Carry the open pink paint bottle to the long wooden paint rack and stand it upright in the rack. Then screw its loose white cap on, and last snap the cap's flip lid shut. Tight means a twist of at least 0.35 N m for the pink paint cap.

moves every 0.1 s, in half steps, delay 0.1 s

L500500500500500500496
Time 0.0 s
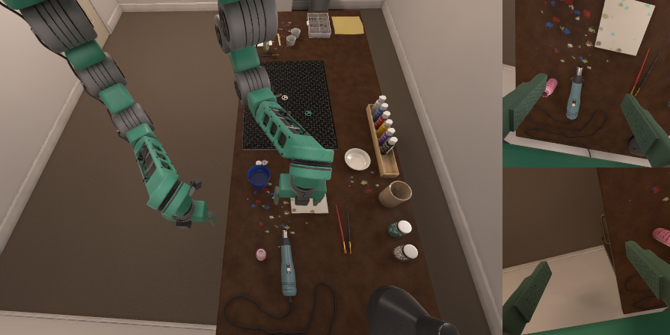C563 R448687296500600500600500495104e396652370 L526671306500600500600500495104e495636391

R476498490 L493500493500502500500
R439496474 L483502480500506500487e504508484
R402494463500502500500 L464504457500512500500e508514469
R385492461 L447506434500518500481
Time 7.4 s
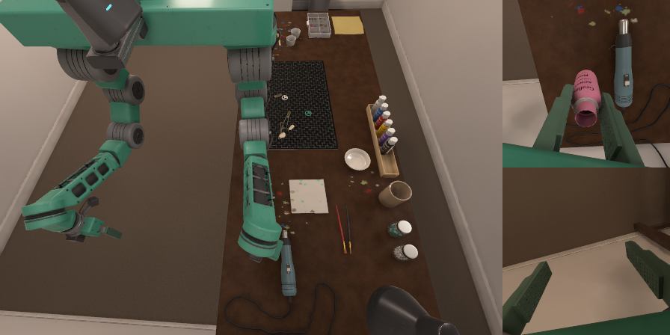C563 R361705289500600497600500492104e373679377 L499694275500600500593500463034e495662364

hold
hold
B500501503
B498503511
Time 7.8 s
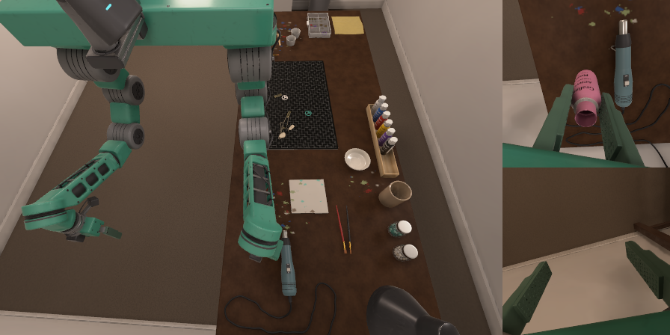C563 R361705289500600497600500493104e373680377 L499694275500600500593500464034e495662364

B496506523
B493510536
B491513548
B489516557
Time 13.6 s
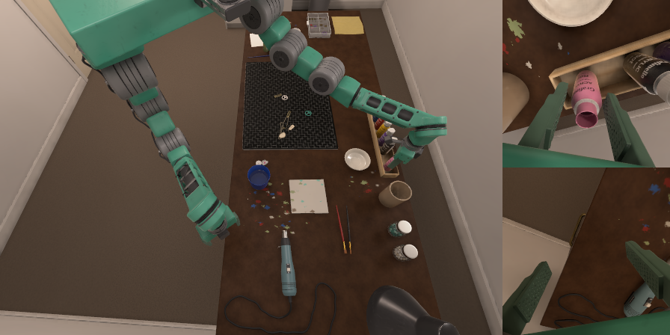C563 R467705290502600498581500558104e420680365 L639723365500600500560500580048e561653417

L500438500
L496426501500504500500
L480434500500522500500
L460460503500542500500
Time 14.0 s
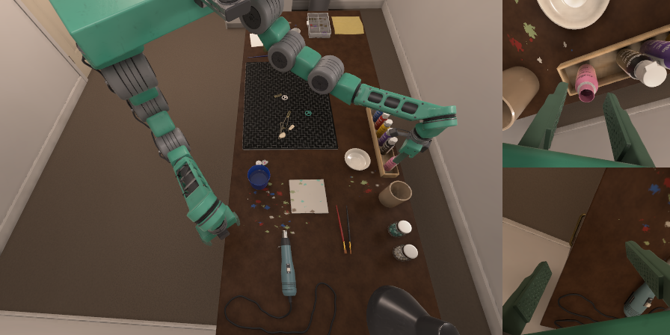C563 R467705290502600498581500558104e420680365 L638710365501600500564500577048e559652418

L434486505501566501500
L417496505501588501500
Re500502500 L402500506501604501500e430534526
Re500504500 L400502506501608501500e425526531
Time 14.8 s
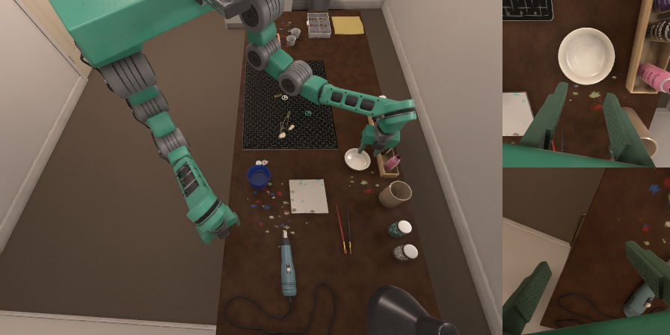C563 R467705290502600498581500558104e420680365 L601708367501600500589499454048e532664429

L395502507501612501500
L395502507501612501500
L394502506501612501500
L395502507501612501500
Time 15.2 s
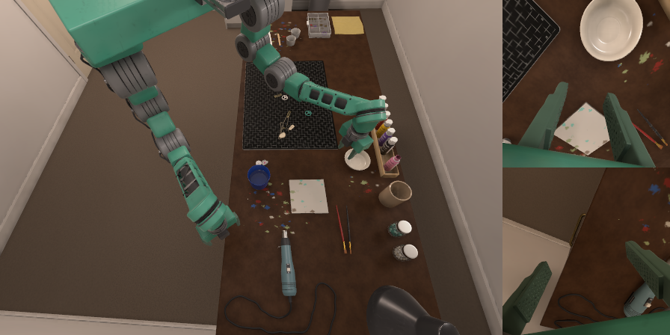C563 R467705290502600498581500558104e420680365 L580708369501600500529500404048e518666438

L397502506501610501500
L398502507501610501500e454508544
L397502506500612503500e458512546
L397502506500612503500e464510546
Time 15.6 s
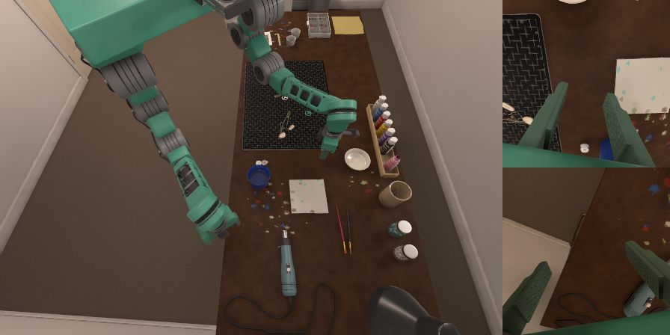C563 R467706290502600498581500558104e420680365 L559709370500600500453500412048e508667447

L395500504500614500500e468506544
L395502507500612500500e474504544
L395502507501610501500e481506543
L395500507501612501500e488504538
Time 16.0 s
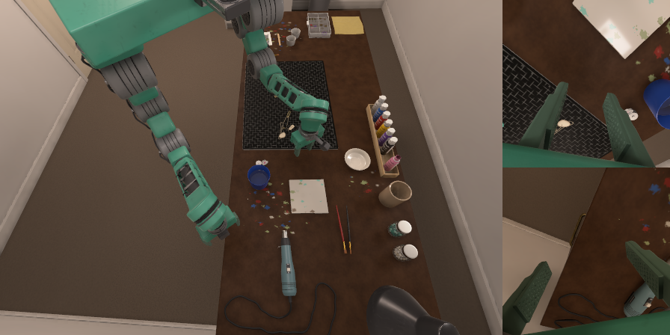C563 R467705290502600498581500558104e420680365 L538708371501600500404501472048e503668456

Re499496501 L397502506501610501500e493508535
L395502507501612501500e498502531
L398502507501610501500e502502527
L400502506501610501500e507502521
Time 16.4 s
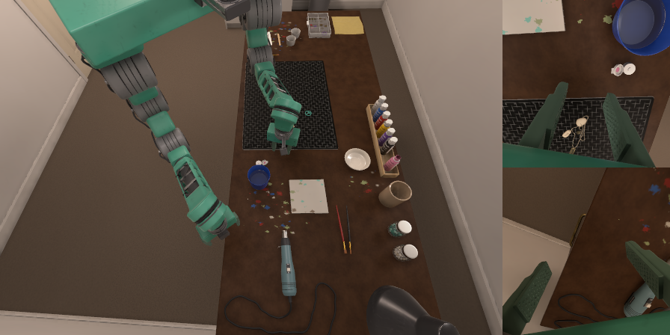C563 R467706290502600498581500558104e420680365 L514708373501600500418501557048e502668463

L402506506500610503500e509504514
L411514505501610501493e510506510
L435532504501602501500e507512507
L462546502501590501489
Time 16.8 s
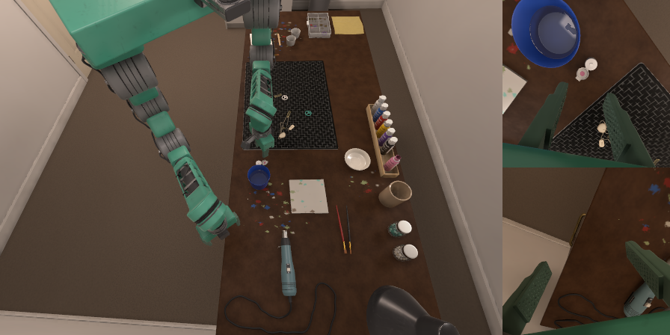C563 R467705290502600498581500558104e420680365 L499712373501600500471500596048e504670465

L483546500500568503500
L494536500499544501500
L500520500499522501500
L501508501500508500500
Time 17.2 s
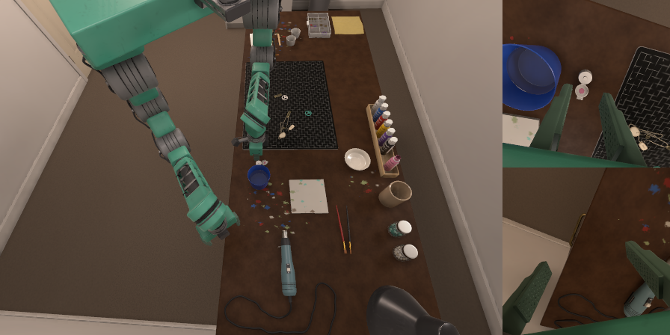C563 R467705290502600498581500558104e420680365 L497719373500600500506500600037e504671467

hold
hold
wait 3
L501514499500498500497
L504532499
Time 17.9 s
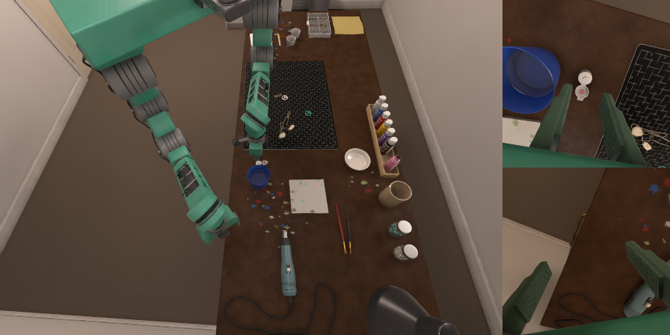C563 R467705290502600498581500558104e420680365 L497719374500600500507500600037e504671467

L506556500
L503570500
L500574500
L500564500
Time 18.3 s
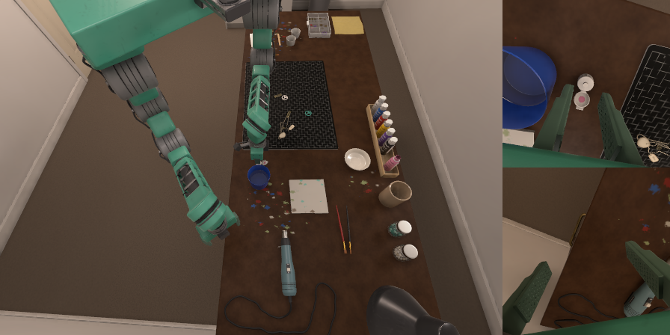C563 R467705290502600498581500558104e420680365 L498731374500600500506500600034e504675467

L500548500
L501530499
hold
L500504500
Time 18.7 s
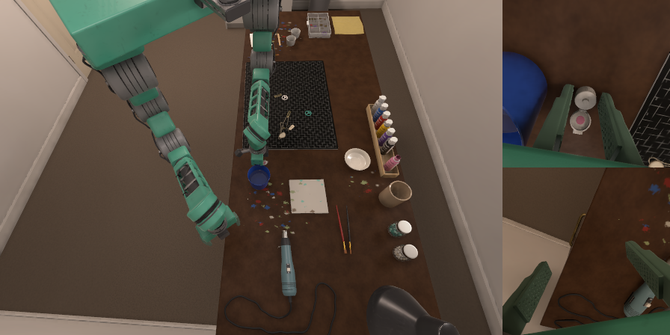C563 R467705290502600498581500558104e420680365 L498740373500600500506500600034e504677468

hold
L500500500500500500466
hold
hold
hold
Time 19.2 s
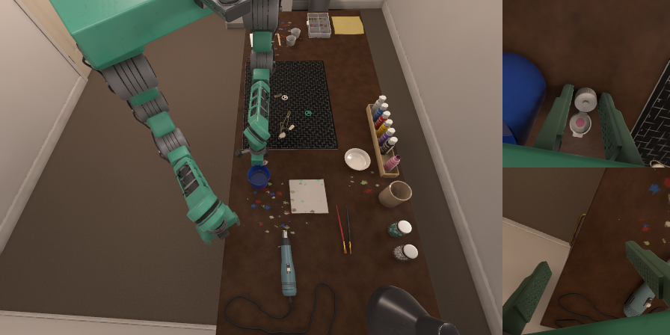C563 R467705290502600498581500558104e420680365 L498740373500600500506500600032e504677468

hold
hold
hold
hold
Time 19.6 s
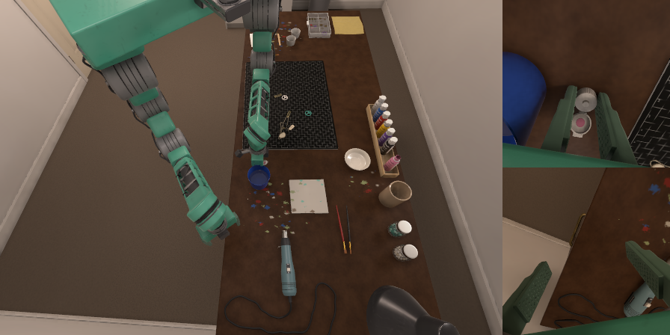C563 R467705290502600498581500558104e420680365 L498740373500600500506500600025e504677468

hold
hold
R484496482490490513482e500486506 L499484501500490500500e500506503
R468492464479480524500e503486506 L500462503500476500500
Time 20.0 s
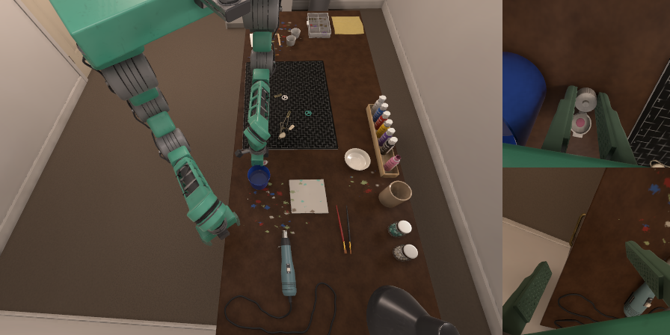C563 R465705288497600493578507562104e420679365 L498738374500600500501500600025e504677468

R461486454475474531500e503488506 L501430504500456500500e500500500
R463482452474472533500e503498503 L502408510500440500500e500484500
R467472451474472536500 L504386510500426500500
R471464449474472536500 L511380508500416500500
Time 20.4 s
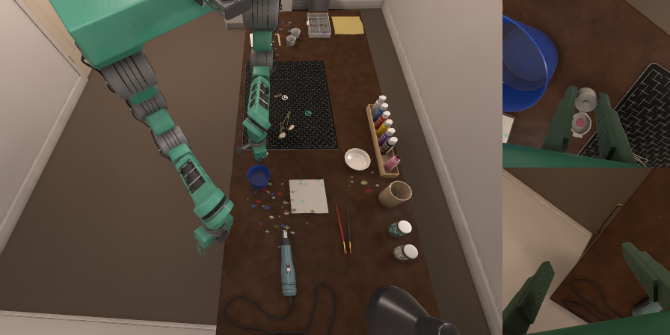C563 R458700278477593473560536572086e421678366 L498718375500600499458501591025e504674468

R472456448474470539500 L531394505501404501500
R475448448472470540500 L551420502501396501500
R482440449474470541500 L574454499503390500500
R488434452475470543500 L589478495501388499500
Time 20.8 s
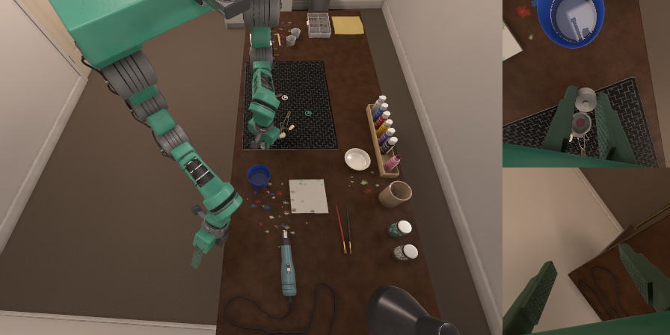C563 R453689267461577450530562572086e423678366 L510704376499600500407500537025e503671465

R495424451474468544500 L600494492501388499500
R502418455474468547500 L603500492501390499500
R511410460472470548500 L603500492499390499500
R519404463474470550500 L603500492499390499500
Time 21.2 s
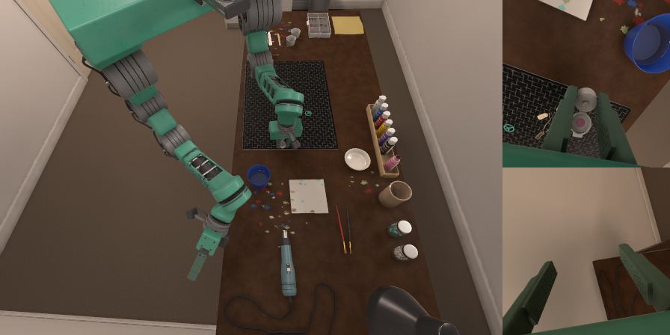C563 R454674259453554430496577563086e424678367 L528703374499600500405499469025e502674458

R528400469474470550500 L600500492501392499500
R536394474472470554500 L602500490501390499500
R548392482471470556500 L605498490500390497500
R558390489472472557500 L603500492500390497500
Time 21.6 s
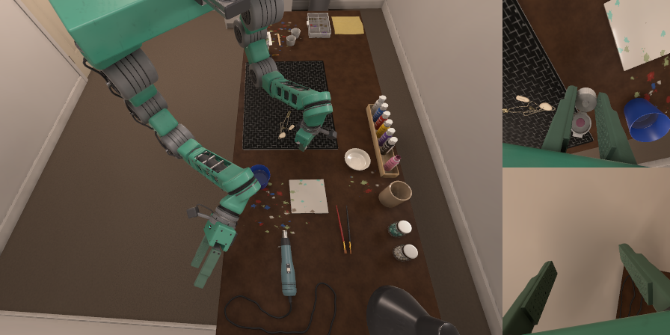C563 R461653254456522413454578543086e426678368 L549703372500600500455500411025e507676448

R568388499471472558500 L602500493500390500500
R578388506471474558500 L600500492500390500500
R587392517470474560500 L603498492499390499500
R597394527468476561500 L603500492500388497500
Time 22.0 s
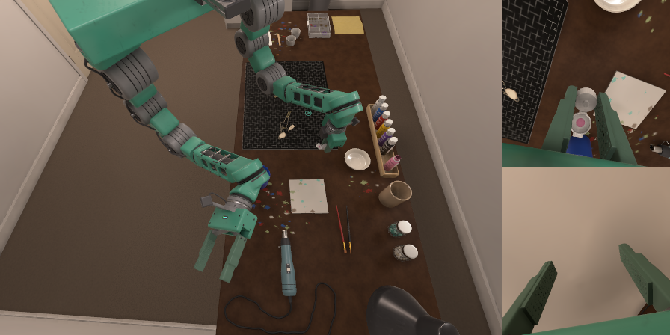C563 R476630255471487405420557517086e428678369 L571704371499600500532500405025e516676439

R605400538468476561500 L602498490500390497500
R610406548467478563500 L600500492500390500500
R601414554466486564500 L602498490499390499500
R584424557466496564500 L600500492499392499500
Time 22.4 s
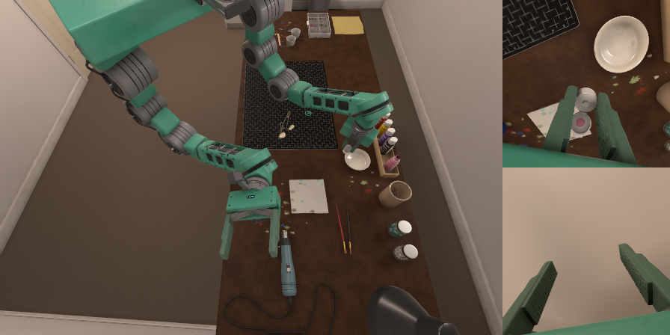C563 R498611264496459409402517496086e429677370 L592703369499600500590501456025e529676430

R552426553464512563500 L602500490500390497500
R519432549460528559500 L600500492501390499500
R505434549458538557500 L602498490500390500500
R506438554457542556500 L602498490499390499500
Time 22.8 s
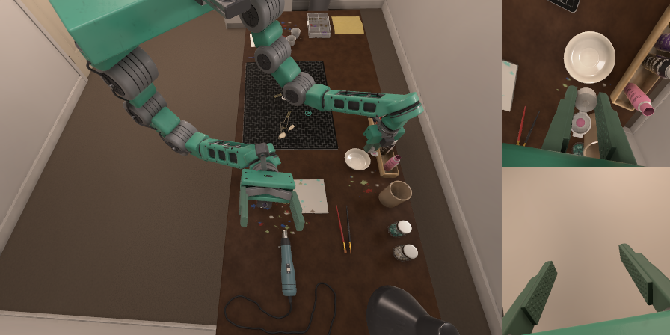C563 R505594277506434425406471518086e430677370 L615703367499600500591501541025e544673422

R511440558457546553500 L602498490500388497500
R516448561457548553500 L599502490500392497500
R521452562457548550500 L586502489499406499500
R526460565457550550500 L569506492499424499500
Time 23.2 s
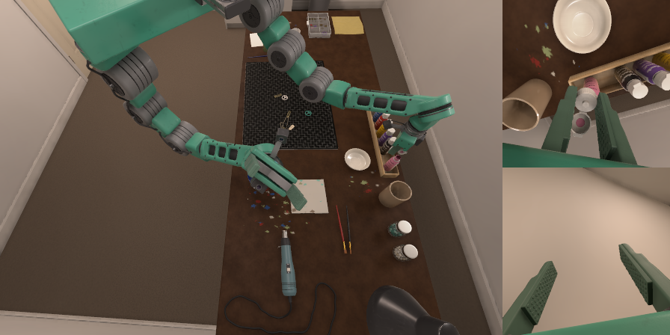C563 R508585288511419442430453554086e430678370 L633703366499600501547500588025e557661418

R531466566455552549500 L545516494499448499500
R533474563457550544500 L524526495500470497500
R520486539472530526500 L508522497
R507494515487512510500 L501510496499498499500
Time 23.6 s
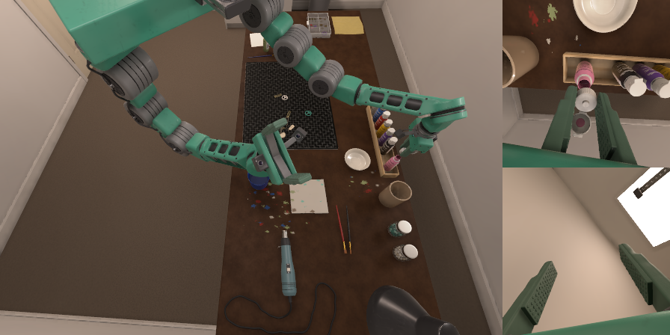C563 R514580299520410461466456583086e430678370 L639707366500600501523499597025e561656417

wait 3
R500500500
hold
L499500499
hold
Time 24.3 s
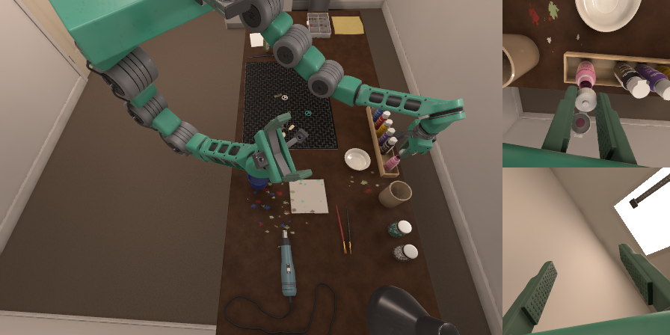C563 R514579299520410462467457584086e430678370 L639707365500600500523500597025e561656417

hold
hold
L500512500
L500524500
L500534500
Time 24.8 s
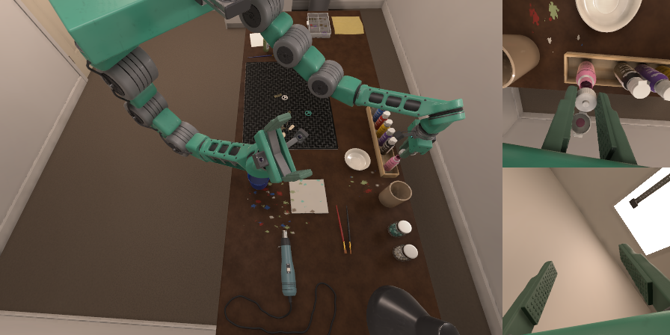C563 R514579299520410462467457584086e430678370 L639709365500600500523500597025e561657417

L500534500
L500528500
L500522500
L500516500
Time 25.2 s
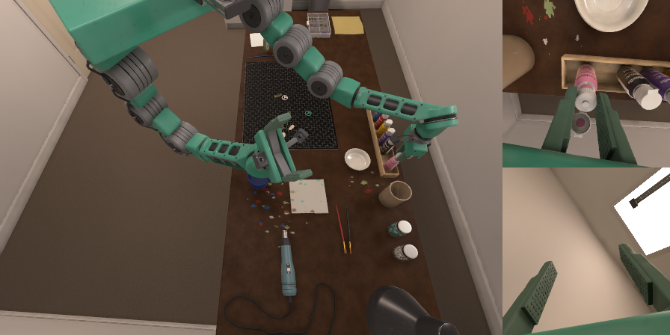C563 R514579299520410462467457584086e430678370 L639715365500600500523500597025e560657417

L499518501
hold
hold
hold
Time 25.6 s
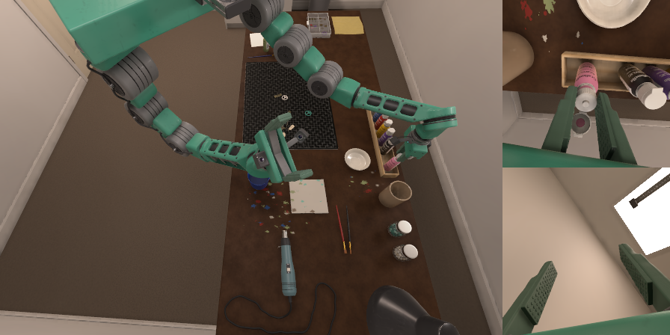C563 R514579299520410462467457584086e430678370 L640715365501600499523500597025e560657417

L492508503
L493500502
L496496501
L500494500
L501500501
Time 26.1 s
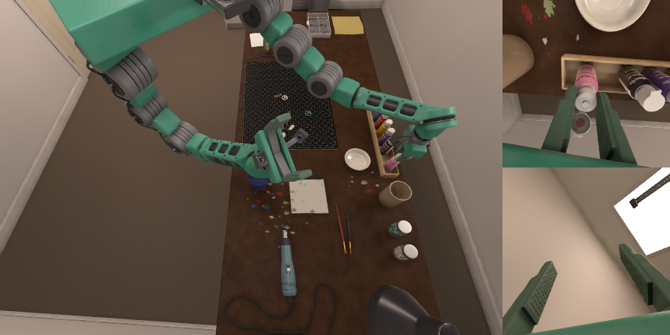C563 R514579299520410462467457584086e430678370 L639715365500600500523500597025e561657417

L500510500
L499516501
L500514500
L501508499
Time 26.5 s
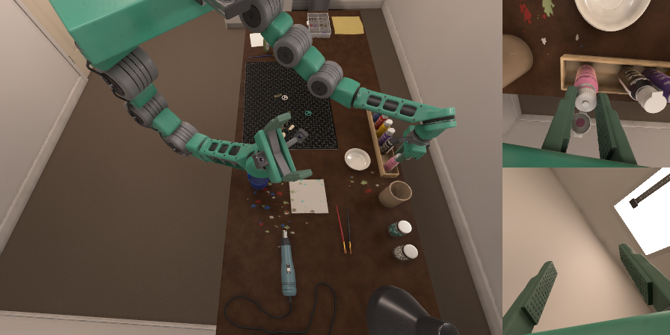C563 R514579299520410462467457584086e430678370 L639716365500600500523500597025e560657417

hold
hold
hold
R516494527480522517500 L494508503500530500500
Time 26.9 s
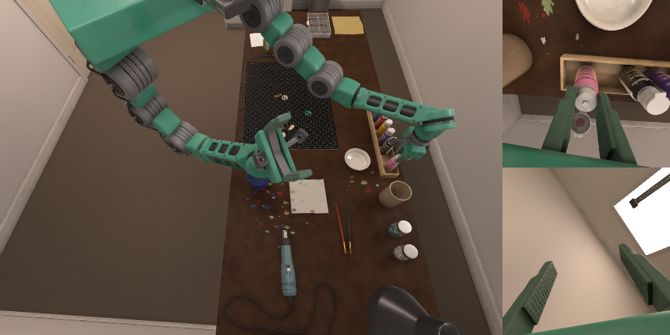C563 R514579299520410462467457584086e430678370 L640717365500600500523500597025e561657417

R535490553462544533500 L493512504501560501500
R545494566452556540500 L492516506501578501500
R549500564451558539500 L492518506503582503500
R550508560448558536500 L492518506501586504500
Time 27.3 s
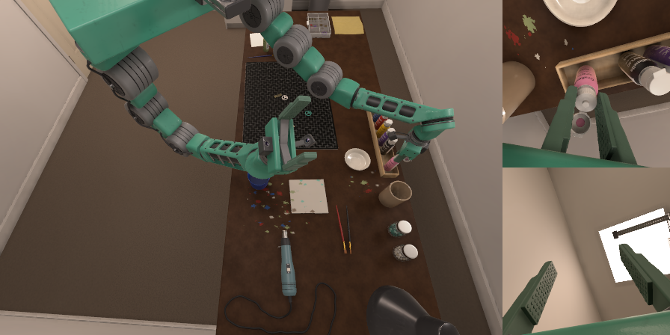C563 R523578313535408482513486598086e430679370 L640717365501600500571500571025e560658417

R550512557447556535500 L493518504501588504500
R552520553447556535500 L492518506500594503500
R550526549445556533500 L490518504501596501500
R552534545442556530500 L492518503501600501500
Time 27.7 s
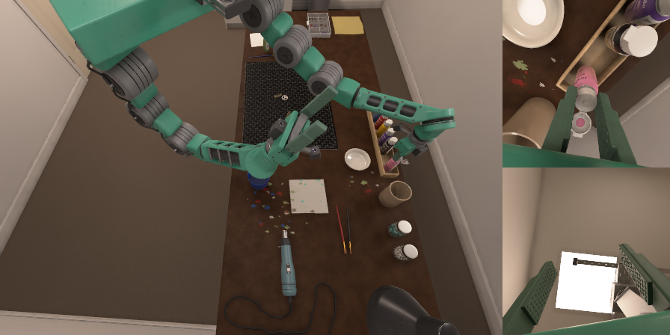C563 R533581322550413497546523586086e430679370 L640717365501600500598500521025e560658417

R551538542441554529500 L492518503503602503500
R550542535441550526500 L492518503501604504500
R547544529441550526500 L492518503500606503500
R547550523440550525500 L492518503500608503500
